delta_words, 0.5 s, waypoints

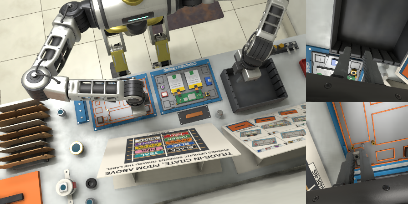R -76 944 261, 1 100 0, -24 1 97, 11. L 310 894 374, 0 100 0, 24 0 -97, 24. Base. Camera 989, -2 96 29, 100 2 0

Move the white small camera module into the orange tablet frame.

R left 102 near 24 tipaway 0 close 2 L right 0 B500500500
